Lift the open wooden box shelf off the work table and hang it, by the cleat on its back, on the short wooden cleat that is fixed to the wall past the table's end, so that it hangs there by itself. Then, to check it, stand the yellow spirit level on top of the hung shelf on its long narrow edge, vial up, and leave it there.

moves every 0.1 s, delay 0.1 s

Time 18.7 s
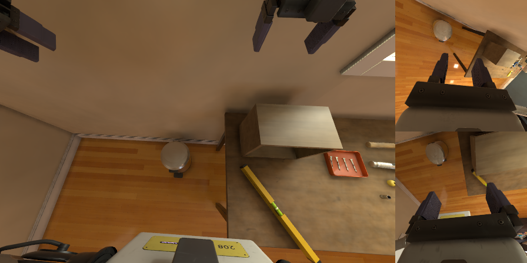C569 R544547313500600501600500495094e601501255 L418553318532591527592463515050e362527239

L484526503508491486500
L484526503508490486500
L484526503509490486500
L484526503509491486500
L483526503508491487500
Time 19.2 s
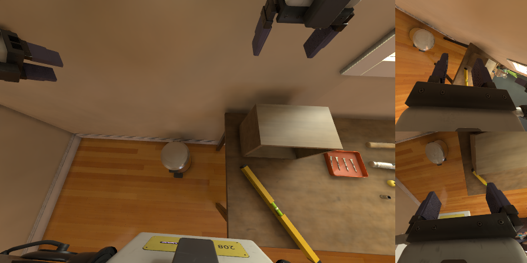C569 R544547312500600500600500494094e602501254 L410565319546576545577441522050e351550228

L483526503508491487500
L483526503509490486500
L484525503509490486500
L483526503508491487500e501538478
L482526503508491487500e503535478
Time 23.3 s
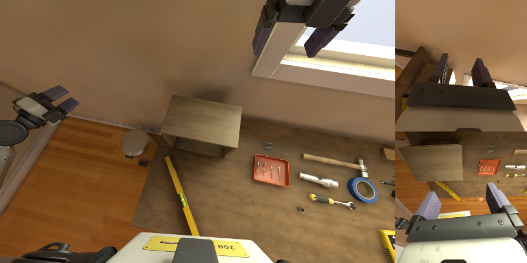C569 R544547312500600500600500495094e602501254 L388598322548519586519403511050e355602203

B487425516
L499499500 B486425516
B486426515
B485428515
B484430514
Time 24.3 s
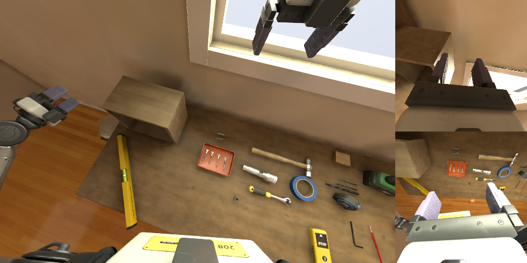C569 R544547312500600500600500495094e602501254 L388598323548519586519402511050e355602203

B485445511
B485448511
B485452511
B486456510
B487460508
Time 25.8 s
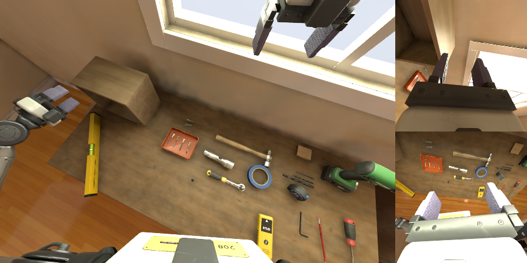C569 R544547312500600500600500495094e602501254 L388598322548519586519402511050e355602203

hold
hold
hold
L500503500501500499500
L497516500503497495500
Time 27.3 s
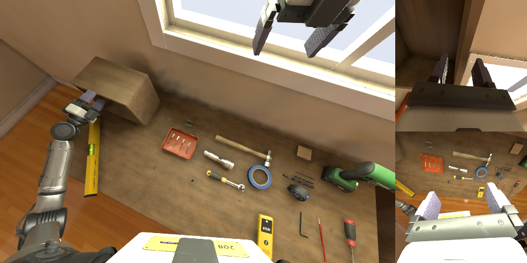C569 R544547312500600500600500495094e602501254 L392621338540500592501400500050e375632215

hold
hold
hold
L505499513500500499494
L509498526e498495526
L511497531e499494529
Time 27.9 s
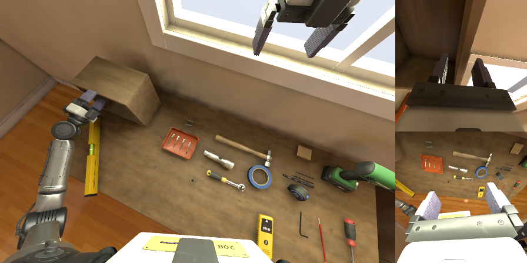C569 R544547312500600500600500495094e602501254 L392622340540500592500400500050e375632217

L509498527e502496526
L509500521e505498522
L508501517e504499517
L505500510e502499510
Le501500503
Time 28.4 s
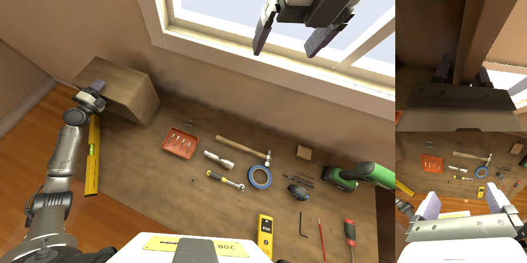C569 R544547312500600500600500495094e602501254 L398621353540500592500400500044e376630230

hold
L500500500500500500460
L500500501500500500460
L500500501500500500460
hold
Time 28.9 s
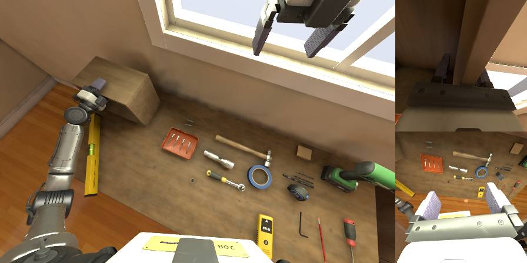C569 R544547312500600500600500495094e602501254 L398621354539500592500400500044e376630231

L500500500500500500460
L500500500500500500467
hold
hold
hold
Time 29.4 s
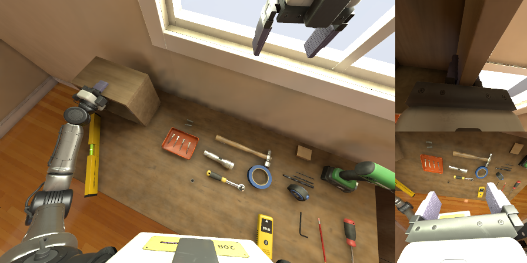C569 R544547312500600500600500495094e602501254 L398621354539500592500400500015e376630230

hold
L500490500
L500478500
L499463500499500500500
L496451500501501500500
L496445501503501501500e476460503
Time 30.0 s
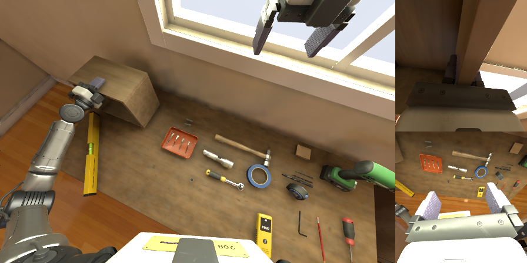C569 R544547312500600500600500495094e602501254 L398614354539505592500400505032e367620231

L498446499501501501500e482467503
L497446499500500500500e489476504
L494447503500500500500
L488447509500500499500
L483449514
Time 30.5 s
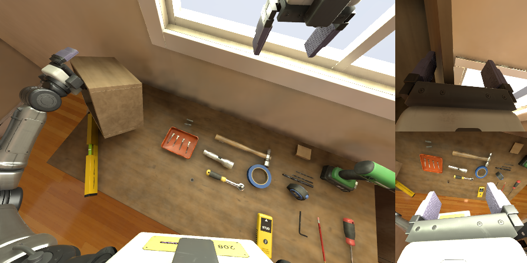C569 R544547312500600500600500495094e602501254 L396590353540509591504400509094e358603233

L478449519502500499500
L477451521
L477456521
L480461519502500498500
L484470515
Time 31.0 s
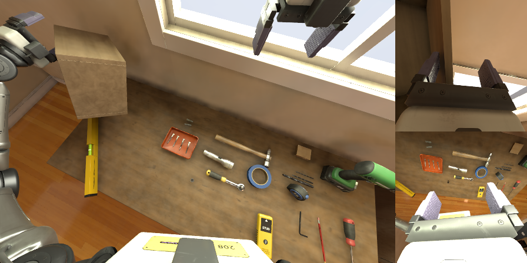C569 R544547312500600500600500495094e602501254 L385568363540509591504400508076e360597245

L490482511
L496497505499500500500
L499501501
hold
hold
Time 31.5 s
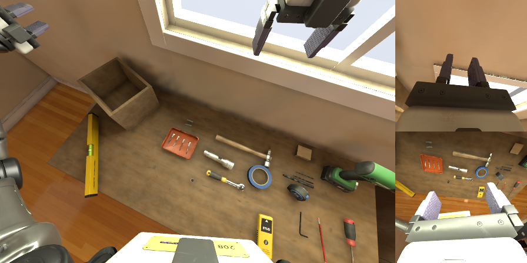C569 R544547312500600500600500495094e602501254 L381561366540508591503400507028e363594251

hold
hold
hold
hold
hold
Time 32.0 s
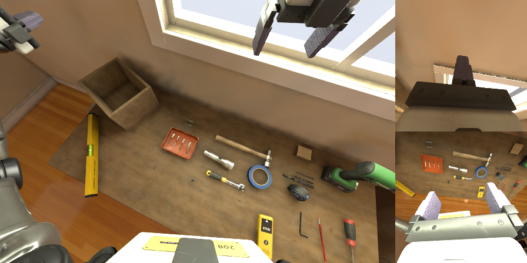C569 R544547312500600500600500495094e602501254 L381561366540508591503400507000e363594251

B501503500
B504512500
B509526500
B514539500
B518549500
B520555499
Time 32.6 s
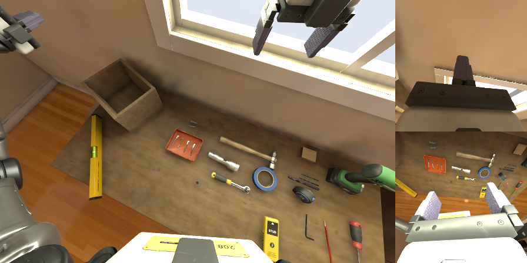C569 R544547312500600500600500495094e602501254 L381561366540508591503400507000e362594251

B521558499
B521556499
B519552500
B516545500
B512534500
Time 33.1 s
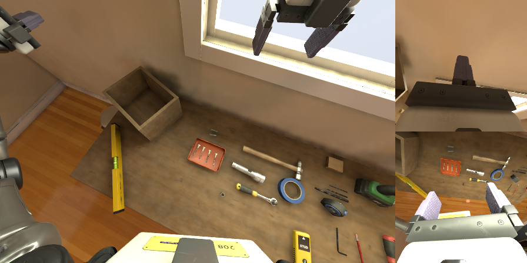C569 R544547312500600500600500495094e602501254 L381561366540508591503400507000e363595251

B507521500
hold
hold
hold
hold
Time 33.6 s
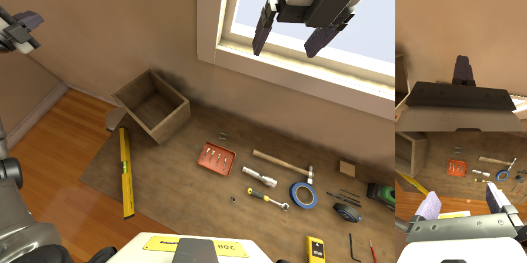C569 R544547312500600500600500494094e602501254 L381561366541508591503400507000e363594251

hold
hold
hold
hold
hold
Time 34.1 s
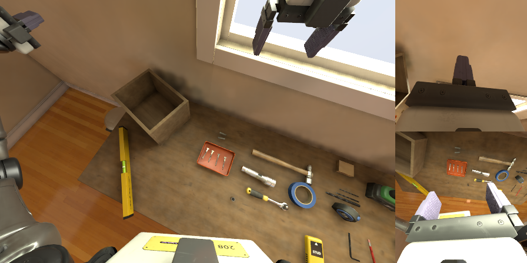C569 R544547312500600500600500495094e602501254 L381561366540508591503400507000e363594251

L511508500495501504540
L524517499489502507540
L532521498486503509540
L533523498484504510540
L534524498484504511540
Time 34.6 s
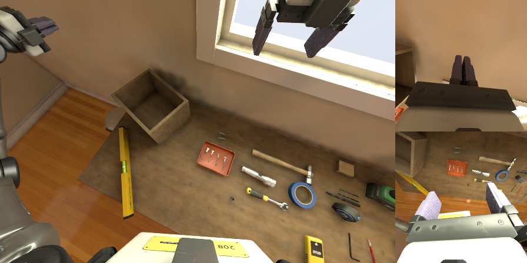C569 R544547312500600500600500495094e602501254 L390567366542523588512403520008e362592252

L535524498484504511500
L535524497484504511500
L535524497483503511500
L534524497483503511500
L534523497484504511500
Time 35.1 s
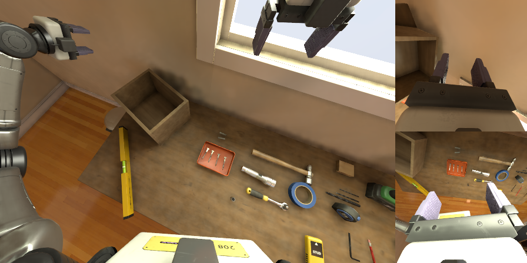C569 R544547312500600500600500495094e602501254 L408580364539556573532417546048e367590261

L534523497484504511500
L534523497484504511500
L534523497484504511500
L534523496483504511500
L534522496483503511500
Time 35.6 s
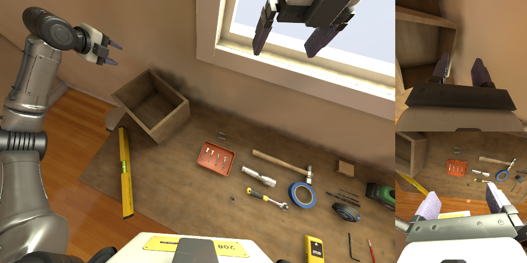C569 R544547312500600500600500495094e602501254 L426592363529581550550442564048e378589274

L533522496484503511500
L533522496484504511500
L533522496484504511500e533494523
L534523497484503510500
L533527499485503510500
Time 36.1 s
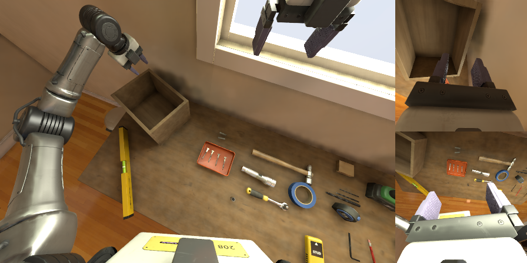C569 R544547312500600500600500495094e602501254 L444604361513597521564475573048e395587287

L531532502487503508500
L527537505491502506500
L520539508495501504500
L515537510498501502500
L510530509
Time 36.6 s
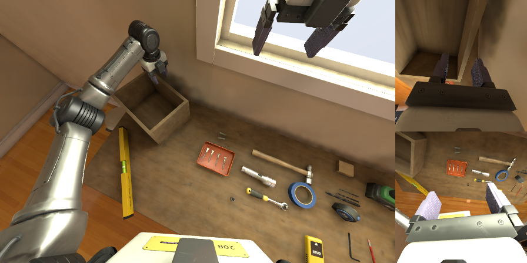C569 R544547312500600500600500495094e602501254 L459622363500600501568499573048e414590295

L507522507
L503512504
hold
hold
hold
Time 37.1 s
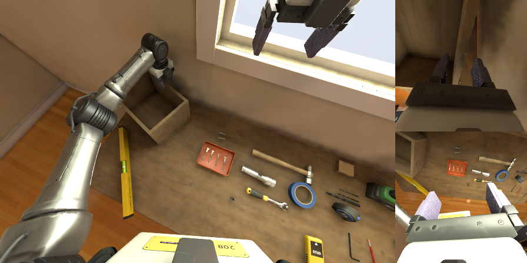C569 R544547312500600500600500495094e602501254 L462632366500600500569500573048e420593296

L500509500500500500496
L501518499
L501522498
L500521499
L500522499
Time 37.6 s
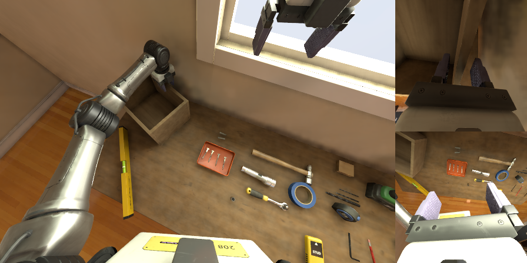C569 R544547312500600500600500495094e602501254 L462639365500600500569500573044e420596295

L501521499e501506498
L501519499
L500516499
L500510499
hold
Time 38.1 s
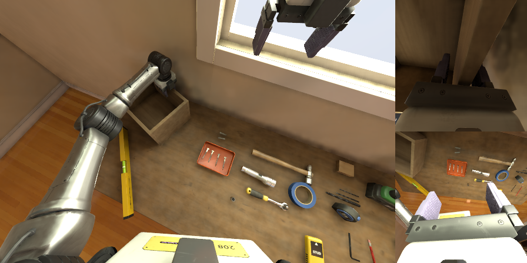C569 R544547312500600500600500495094e602501254 L463649365500600500569500573044e421600294

hold
L500500500500500500460
L500500500500500500460
L500500500500500500460
hold
L500500500500500500460
L500500500500500500466
hold
